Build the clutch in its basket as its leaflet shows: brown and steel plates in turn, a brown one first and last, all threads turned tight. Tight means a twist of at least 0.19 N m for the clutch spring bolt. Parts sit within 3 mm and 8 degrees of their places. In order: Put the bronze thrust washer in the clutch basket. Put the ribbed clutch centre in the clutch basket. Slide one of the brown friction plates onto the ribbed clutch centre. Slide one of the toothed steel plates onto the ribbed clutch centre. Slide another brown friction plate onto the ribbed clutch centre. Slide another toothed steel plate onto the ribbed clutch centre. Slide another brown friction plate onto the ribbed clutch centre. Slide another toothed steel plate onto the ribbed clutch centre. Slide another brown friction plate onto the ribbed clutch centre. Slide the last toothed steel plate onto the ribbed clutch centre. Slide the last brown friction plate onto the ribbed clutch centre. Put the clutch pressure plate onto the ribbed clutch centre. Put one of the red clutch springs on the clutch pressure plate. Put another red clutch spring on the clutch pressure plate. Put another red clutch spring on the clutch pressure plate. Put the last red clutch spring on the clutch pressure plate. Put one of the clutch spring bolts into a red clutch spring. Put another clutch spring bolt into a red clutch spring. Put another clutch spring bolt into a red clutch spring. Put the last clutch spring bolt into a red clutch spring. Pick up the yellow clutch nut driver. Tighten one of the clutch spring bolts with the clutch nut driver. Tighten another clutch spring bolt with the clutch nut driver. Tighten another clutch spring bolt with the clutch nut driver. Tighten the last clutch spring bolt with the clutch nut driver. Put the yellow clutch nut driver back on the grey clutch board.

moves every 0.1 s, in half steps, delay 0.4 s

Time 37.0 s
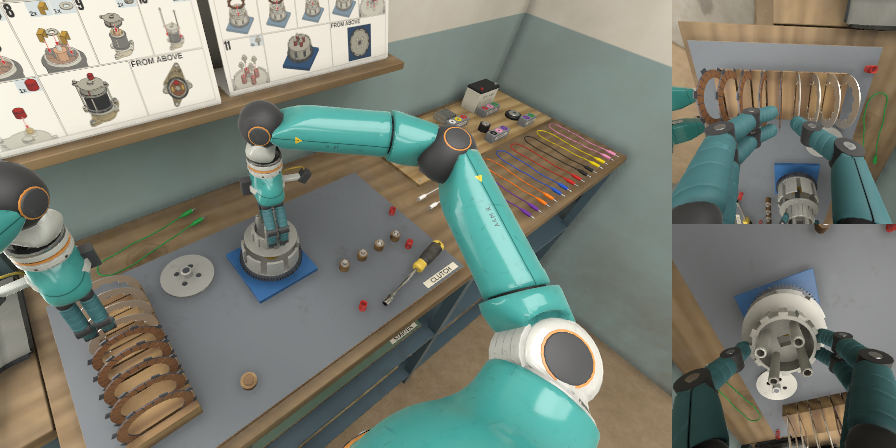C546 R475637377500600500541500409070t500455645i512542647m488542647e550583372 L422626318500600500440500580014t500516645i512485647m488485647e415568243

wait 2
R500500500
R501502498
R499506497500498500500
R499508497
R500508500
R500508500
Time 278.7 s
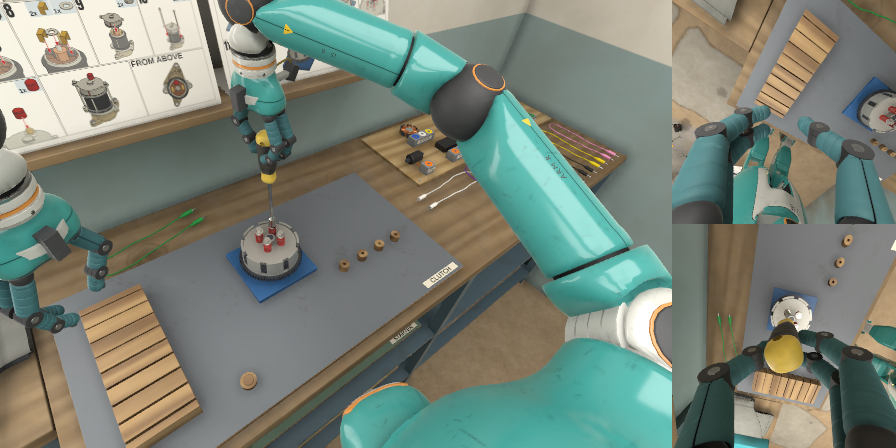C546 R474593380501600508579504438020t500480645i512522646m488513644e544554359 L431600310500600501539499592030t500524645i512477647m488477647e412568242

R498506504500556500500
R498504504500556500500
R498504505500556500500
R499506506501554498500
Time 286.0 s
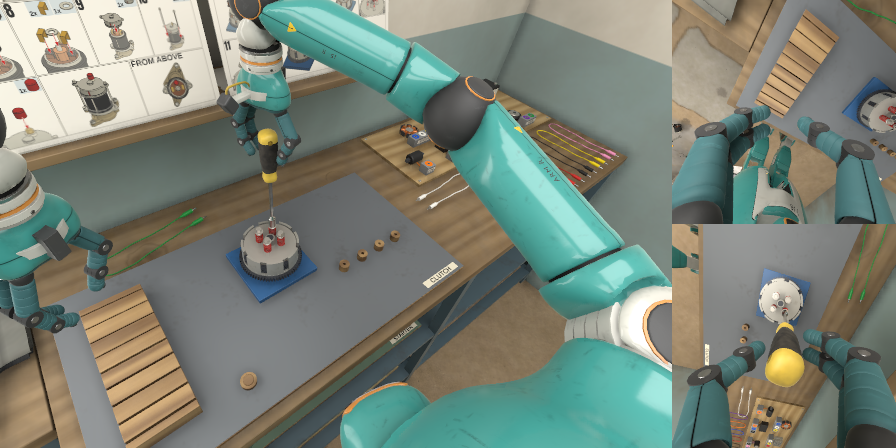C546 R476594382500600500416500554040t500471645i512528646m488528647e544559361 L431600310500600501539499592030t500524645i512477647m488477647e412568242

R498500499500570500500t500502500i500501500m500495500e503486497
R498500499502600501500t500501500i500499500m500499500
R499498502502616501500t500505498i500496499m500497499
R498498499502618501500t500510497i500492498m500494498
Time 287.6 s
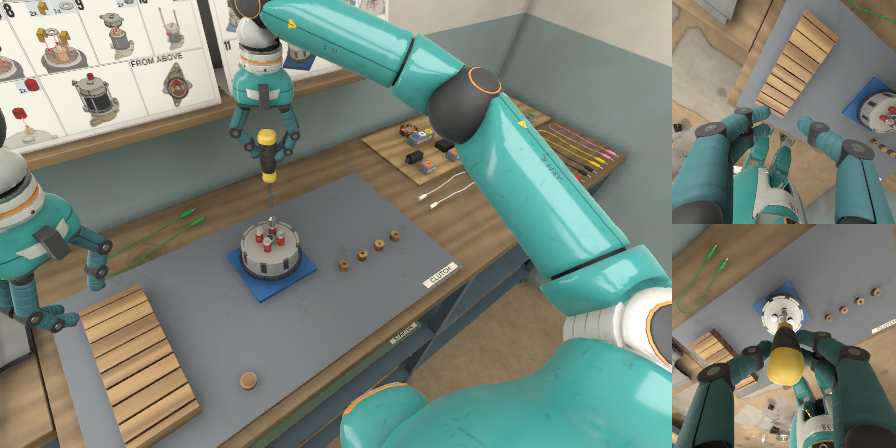C546 R476594382500600500600500506023t500480645i512520646m488519646e544555360 L431600310500600501539499592030t500524645i512477647m488477647e412568242

R503498499503620499500
R503498499501620498500
R502498501500618500500
R502498501502620501500
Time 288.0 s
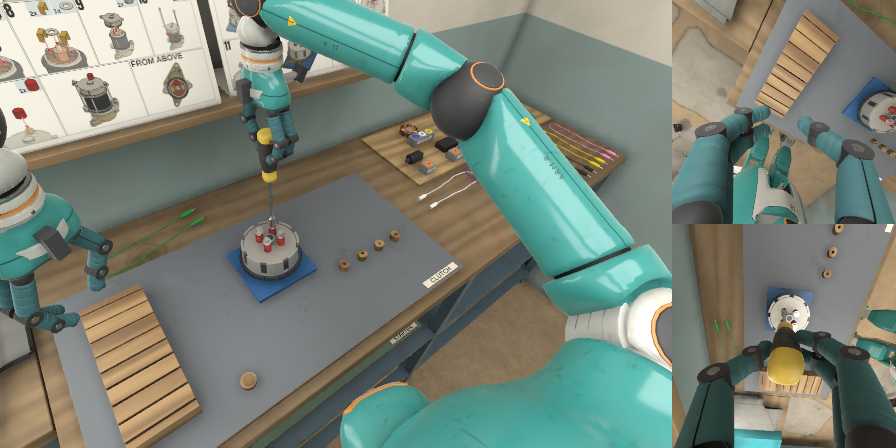C546 R476594383500600500567500426023t500480645i512520646m488519646e544553359 L431600310500600501539499592030t500524645i512477647m488477647e412568242

R503498499502620501500
R503496499500618500500
R501496498500618500500
R501498498501614498500
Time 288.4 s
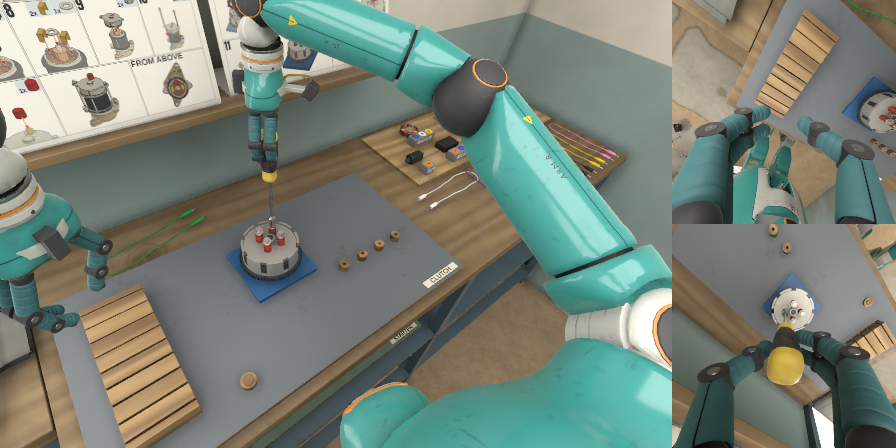C546 R476594383500600500485500401023t500480645i512520646m488519646e545552359 L431600310500600501539499592030t500524645i512477647m488477647e412568242

R501498498501592498500
R501498498502564501500
R501498498502534501500
R502498501500512500500
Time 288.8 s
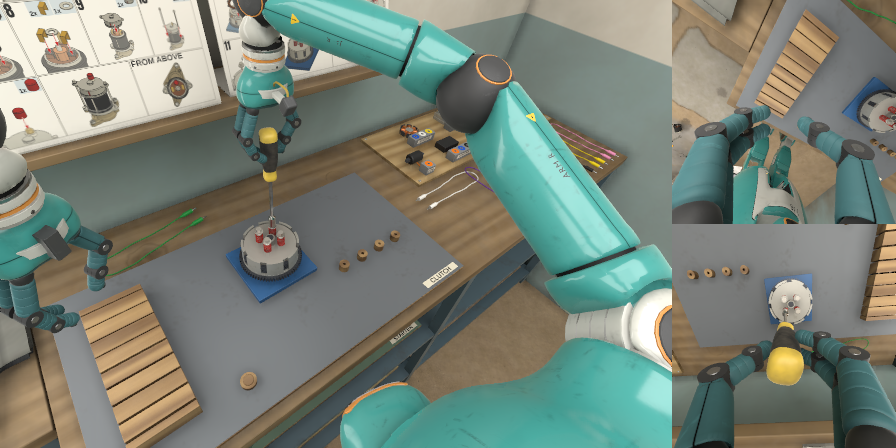C546 R476594383500600500413500450023t500480645i512520646m488519646e546551358 L431600310500600501539499592030t500524645i512477647m488477647e412568242

R500498500
hold
hold
hold
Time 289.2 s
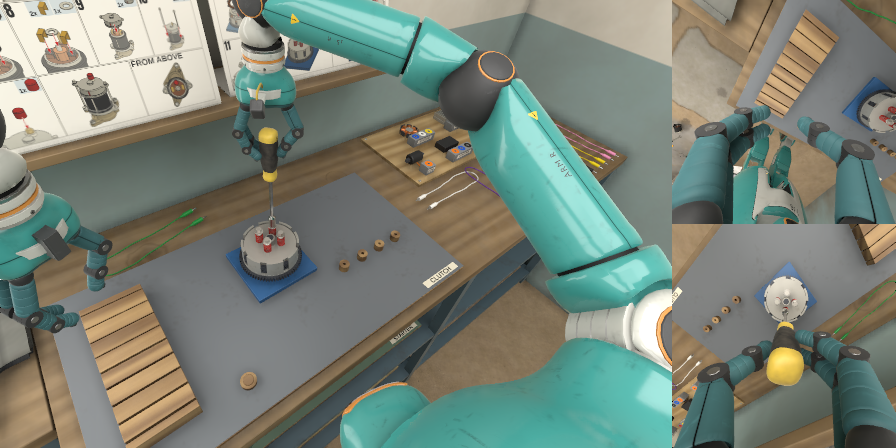C546 R477594382500600500400500498023t500480645i512520646m488519646e546550358 L431600310500600501539499592030t500524645i512477647m488477647e412568242

hold
R501496498
hold
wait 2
R500500500500494500500t500508497i500493498m500494498
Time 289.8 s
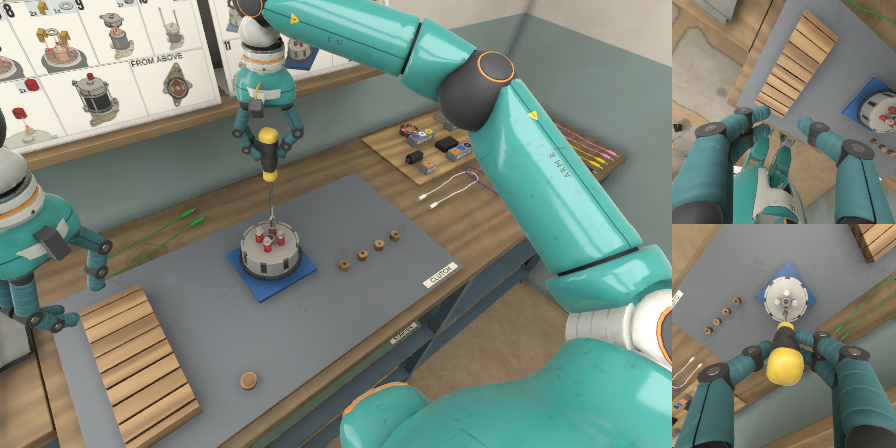C546 R477594382500600500400500499023t500480645i512520646m488519646e546550358 L431600310500600501539499592030t500524645i512477647m488477647e412568242

R500500500500484500500t500503499i500498499m500498499
R502500501500464500500t500499500i500501500m500501500
R501498503500442500500t500498500i500502500m500502500
R499498502498416499500t500497500i500503500m500503500
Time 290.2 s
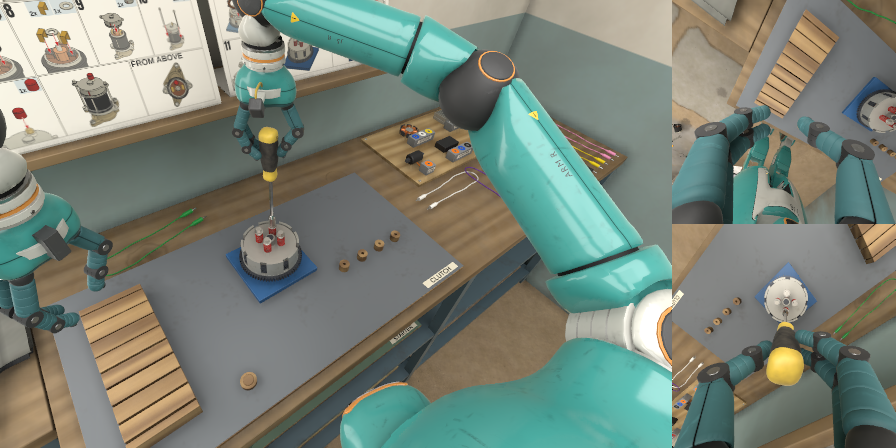C546 R477593382500600500400500498023t500480645i512520646m488519646e546550358 L431600310500600501539499592030t500524645i512477647m488477647e412568242

R499500502498394499500t500496500i500504500m500504500
R499502502500384500500t500492500i500506500m500509500
R499500502500382500500t500494500m500507500
R497500501500382500500
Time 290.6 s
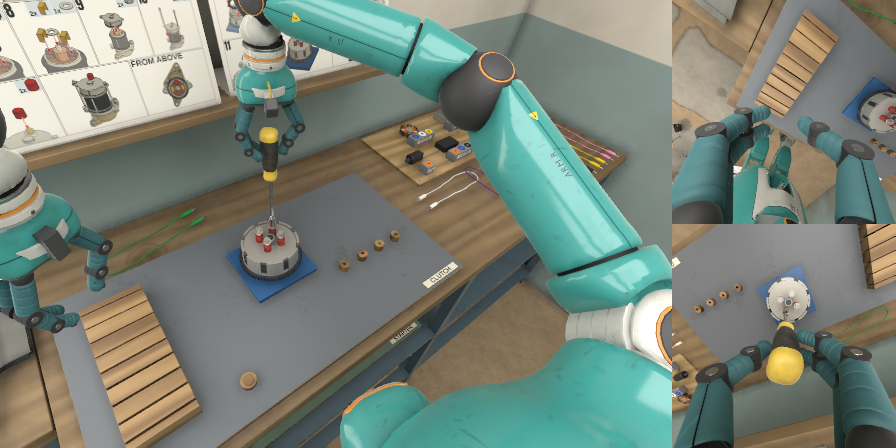C546 R477593383500600500406500465027t500477645i512522647m488521646e546550358 L431600310500600501539499592030t500524645i512477647m488477647e412568242

R498500499498382499500m500501500
R498500499498382499500i500501500
R498500499500380500500
R498500499500382500500
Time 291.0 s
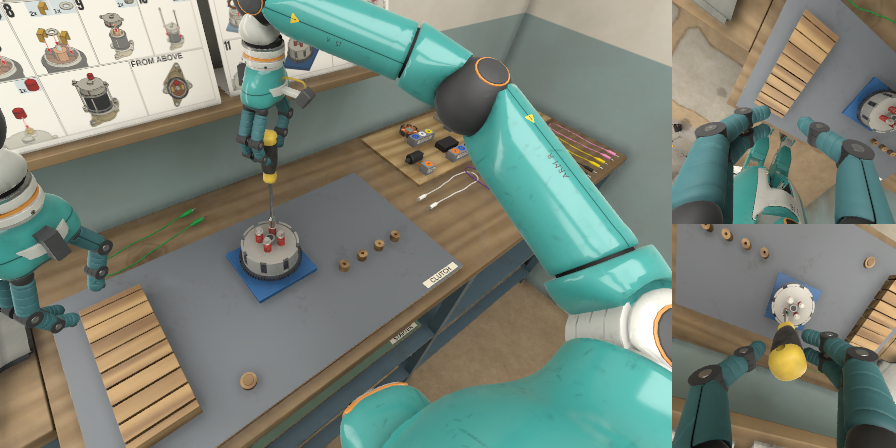C546 R476593383500600500465500406041t500470645i512528647m488528647e545552359 L431600310500600501539499592030t500524645i512477647m488477647e412568242

R498500499500382500500
R498500499498382499500
R499500497498382499500
R499500497497380501500
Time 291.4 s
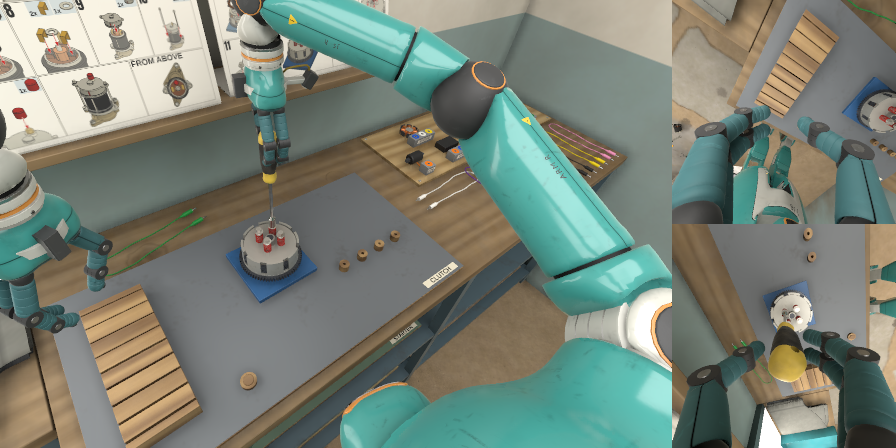C546 R476593383500600500551500414042t500470645i512529647m488529647e545553359 L431600310500600501539499592030t500524645i512477647m488477647e412568242

R501500498499380502500
R501500498500382500500
R501500498500382500500
R501500498498382499500
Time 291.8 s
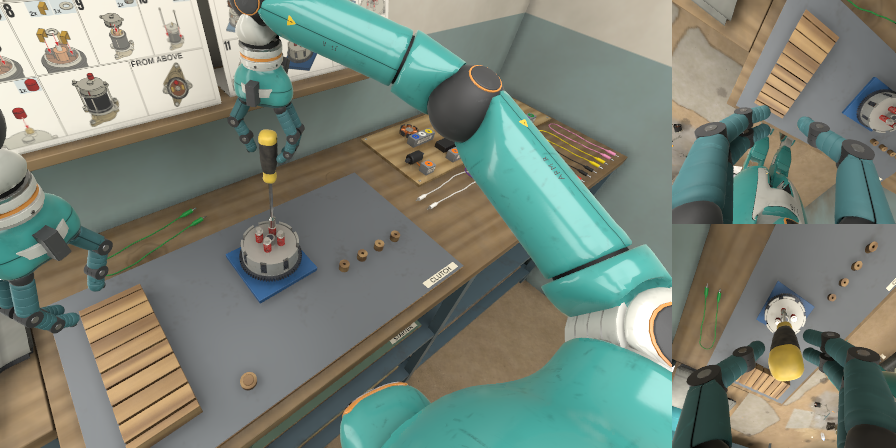C546 R476593382500600500599500485042t500470645i512529647m488529647e544555359 L431600310500600501539499592030t500524645i512477647m488477647e412568242

R502498501498382499500
R500500500499382502500
R503500499499382502500
R503500499498382499500
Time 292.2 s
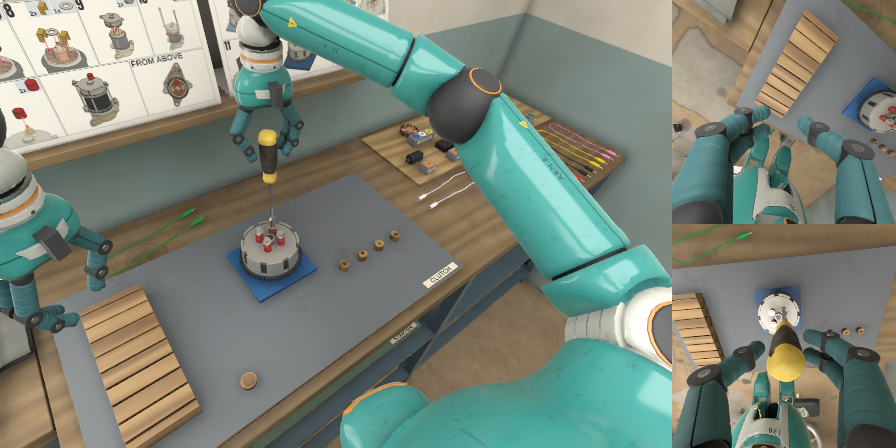C546 R476593382500600500574500567042t500470645i512529647m488529647e544556360 L431600310500600501539499592030t500524645i512477647m488477647e412568242

R502500501498382499500
R502500501500382500500
R501500503500386500500
R500500500500408500500
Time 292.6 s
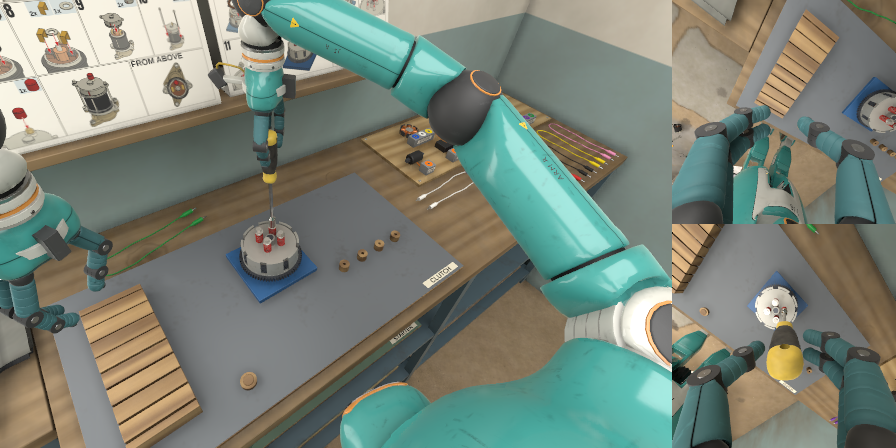C546 R476593382500600500495500600042t500470645i512529647m488529647e545557360 L431600310500600501539499592030t500524645i512477647m488477647e412568242

R500500500500436500500
R502498501500468500500
R500500500
R500500500500498500500
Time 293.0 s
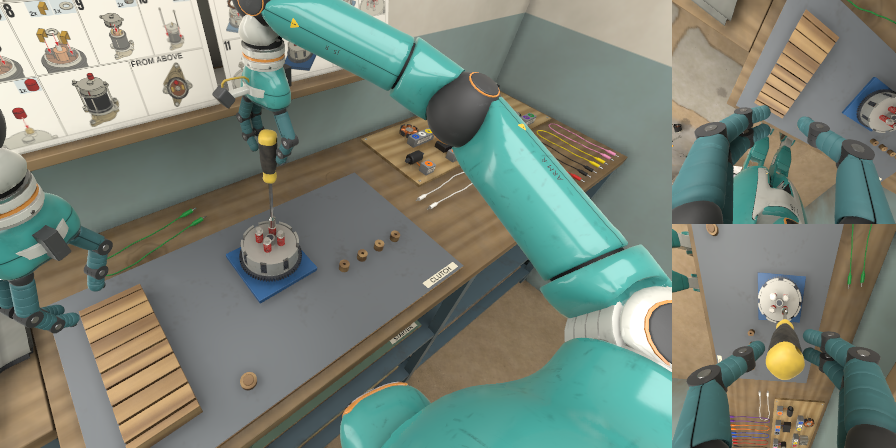C546 R477593382500600500422500562042t500470645i512529647m488529647e545557360 L431600310500600501539499592030t500524645i512477647m488477647e412568242

hold
R500500500
hold
hold
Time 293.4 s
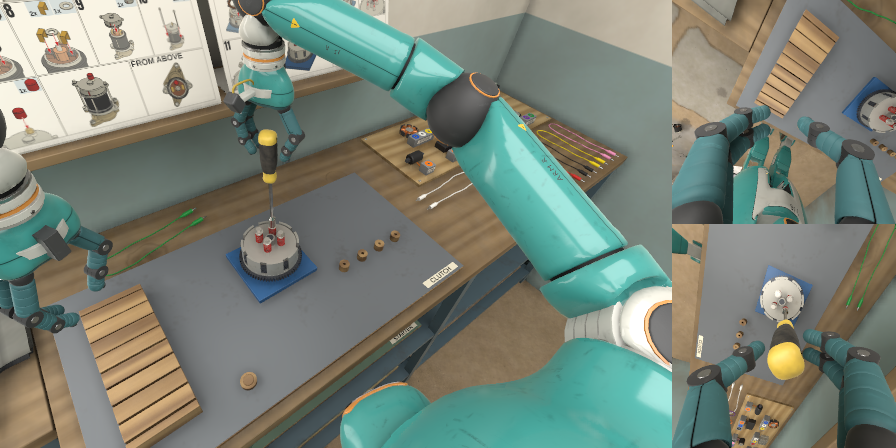C546 R477593382500600500410500544042t500470645i512529647m488529647e545558361 L431600310500600501539499592030t500524645i512477647m488477647e412568242

hold
R500502500
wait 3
Rt500505500i500495500m500495500
R498500499498502499500
Rt500505500i500495500m500495500
R501500498500506500500t500505500i500495500m500495500
R503500499502518501500t500505500i500495500m500495500
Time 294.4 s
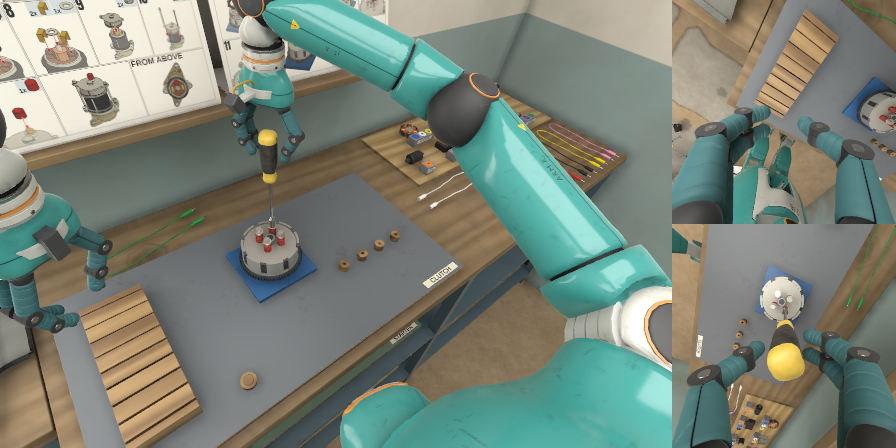C546 R477594382500600500410500544042t500470645i512529647m488529647e545558361 L431600310500600501539499592030t500524645i512477647m488477647e412568242

R500500500500534500500t500505500i500495500m500495500
R498500499500566500500t500499500i500495500m500498500e502488496
R498500499500596500500t500499500i500495500m500500499
R500500500502610501500t500505499i500498499m500496499
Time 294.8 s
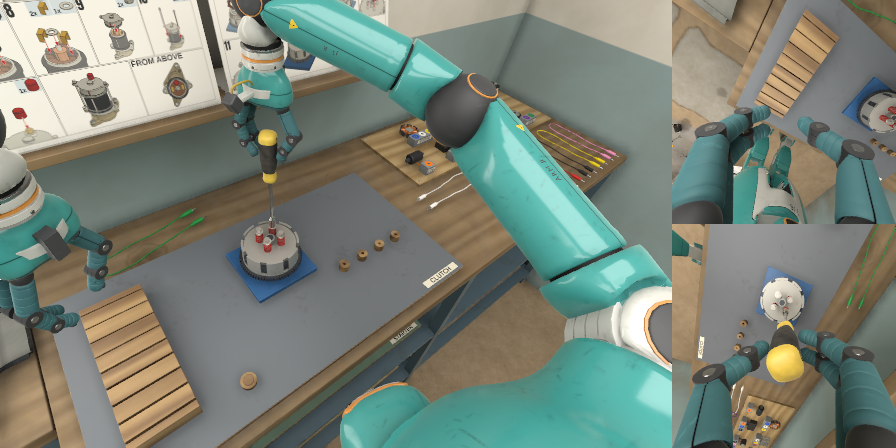C546 R477594382500600500411501546031t500476645i512523647m488523647e544558360 L431600310500600501539499592030t500524645i512477647m488477647e412568242

R498500499502612501500t500512497i500496498m500493498
R498500499500612500500t500515495i500493497m500491497
R498500499500614500500t500512495i500491497m500490497
R498500499502612501500t500512496
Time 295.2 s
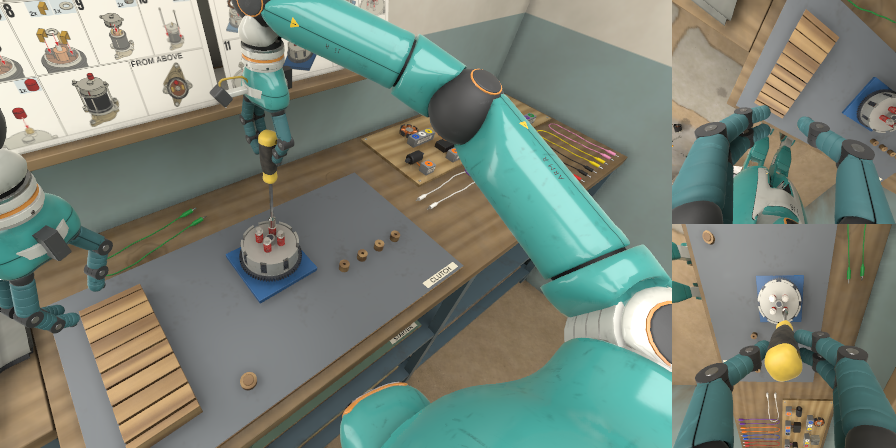C546 R476593382500600500442500581026t500476646i512519647m488521647e545556360 L431600310500600501539499592030t500524645i512477647m488477647e412568242

R497500501502612501500
R499500502500614500500
R499500502500614500500
R499500502501612498500
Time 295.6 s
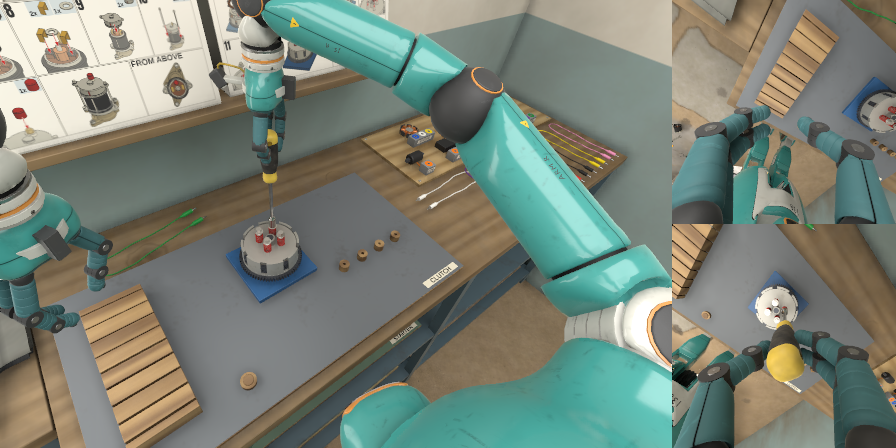C546 R476594382500600500522500598023t500480645i512519647m488520646e545556360 L431600310500600501539499592030t500524645i512477647m488477647e412568242

R499500502501612498500
R499500502502612501500
R499500502502612501500
R502500501502612501500
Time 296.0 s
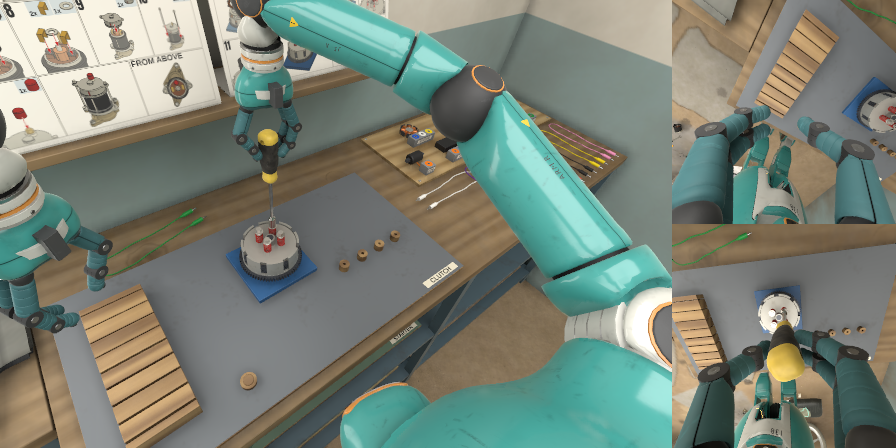C546 R476594382499600500588500548023t500480645i512519647m488520646e545555360 L431600310500600501539499592030t500524645i512477647m488477647e412568242

R502500501500614500500
R502500501500612500500
R502500501501610498500
R502500501501612498500
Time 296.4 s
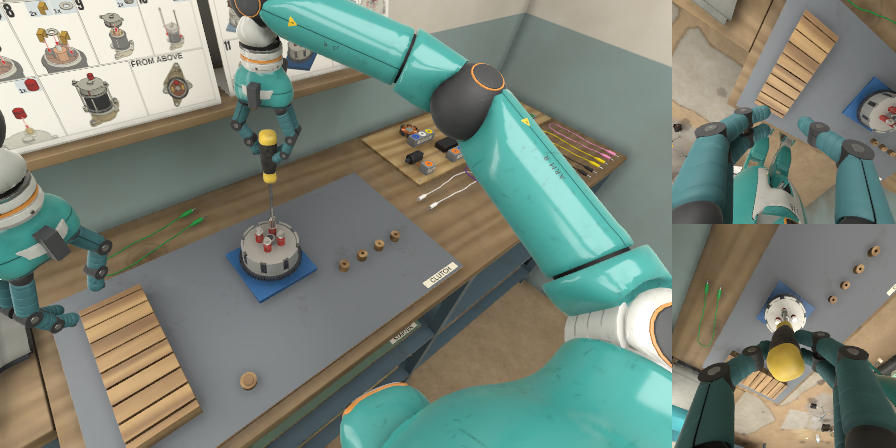C546 R476594382500600500595500468023t500480645i512519647m488520646e544554359 L431600310500600501539499592030t500524645i512477647m488477647e412568242

R502500501502612501500
R502500501502612501500
R502500501500614500500
R503500499500612500500
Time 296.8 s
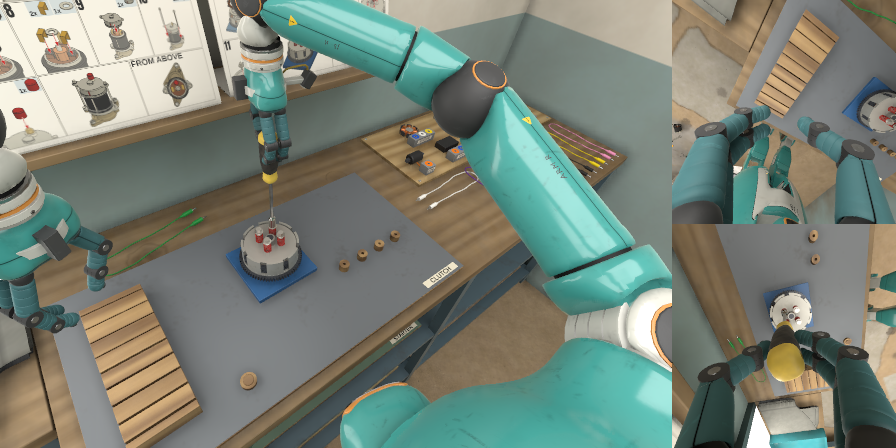C546 R476594383500600500539500408023t500480645i512519647m488520646e545553359 L431600310500600501539499592030t500524645i512477647m488477647e412568242

R501500498500614500500
R501500498501614498500
R501500498501608498500
R501500498502586501500
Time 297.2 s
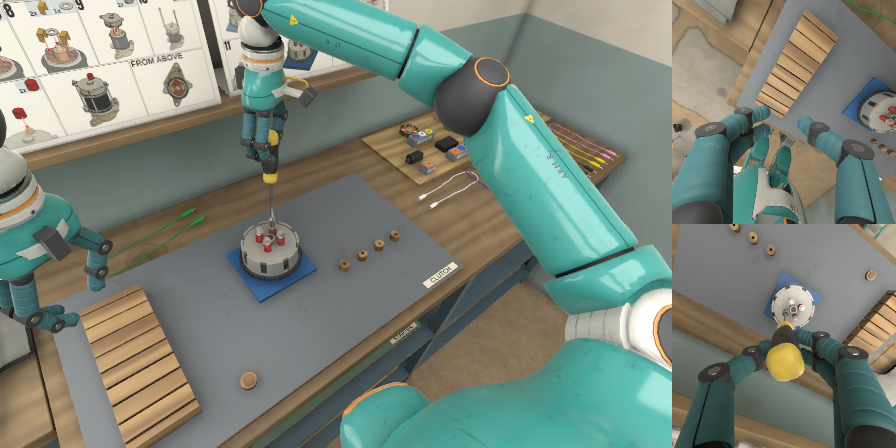C546 R476594383500600500457500409023t500480645i512519647m488520646e545552359 L431600310500600501539499592030t500524645i512477647m488477647e412568242

R502500501502560501500
R502500501500532500500
hold
hold
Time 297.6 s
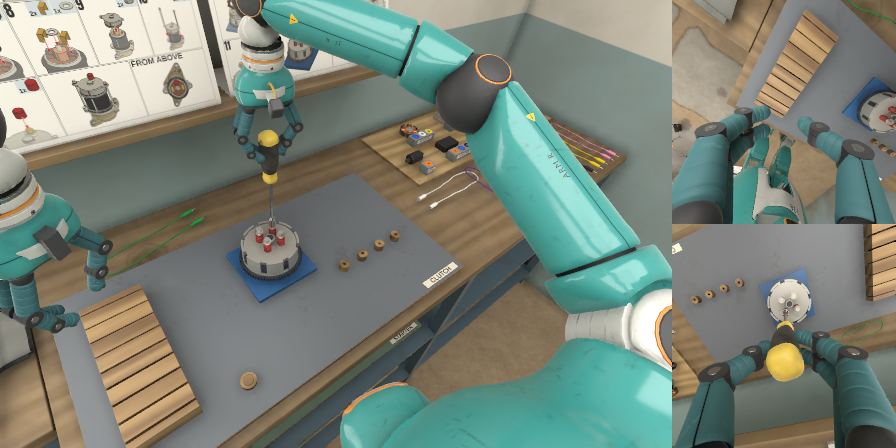C546 R477594382501600500404500471023t500480645i512519647m488520646e545551358 L431600310500600501539499592030t500524645i512477647m488477647e412568242

R500500500500494500500t500509497i500493498m500492498
R500500500500484500500t500503499i500498499m500497499
R500500500500464500500t500499500i500501500m500501500
R500500500498442499500t500498500i500502500m500502500
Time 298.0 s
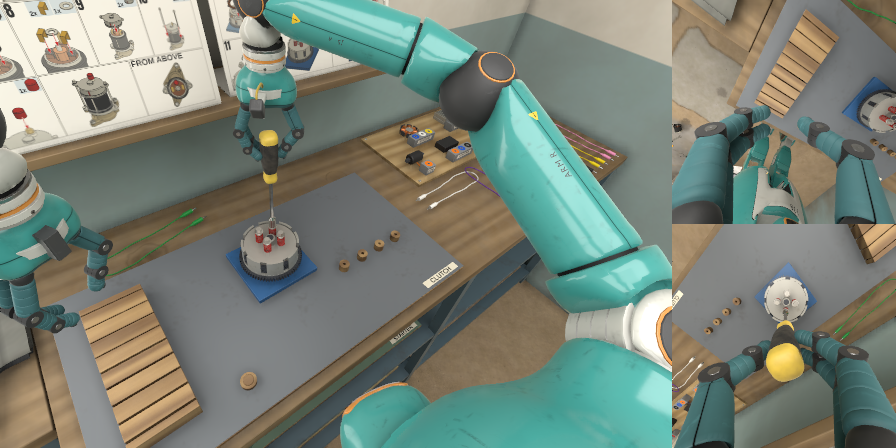C546 R477594382500600500400500499023t500480645i512519647m488520646e546550358 L431600310500600501539499592030t500524645i512477647m488477647e412568242

R500502500498414499500t500497500i500503500m500503500e496500498
R497502501500394500500t500496500i500504500m500505500
R497500501500384500500t500493500i500507500m500507500
R500500500500380500500m500505500
